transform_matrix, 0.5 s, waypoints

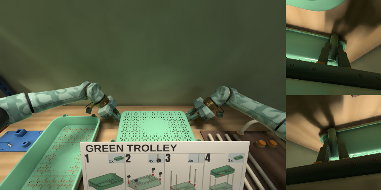R 574 -245 855, 0 65 -76, -100 0 0, 21. L 574 133 855, 0 -48 -88, 100 0 0, 21. Base. Head 0 38. Camera 180 0 1321, 79 0 -61, 0 -100 0
right matrix: 0.000 -1.000 -0.003 0.574 -0.760 -0.002 0.650 -0.245 -0.650 0.002 -0.760 0.855; gripper: 0.021
left matrix: -0.006 1.000 -0.002 0.574 0.876 0.004 -0.483 0.133 -0.483 -0.004 -0.876 0.855; gripper: 0.021
base: 0.000 0.000 0.000
head: 0.001 0.660

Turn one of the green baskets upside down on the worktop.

right matrix: 0.001 -1.000 -0.003 0.574 -0.763 -0.002 0.646 -0.243 -0.646 0.001 -0.763 0.843; gripper: 0.000
left matrix: -0.006 1.000 -0.002 0.572 0.880 0.004 -0.475 0.131 -0.475 -0.005 -0.880 0.843; gripper: 0.000
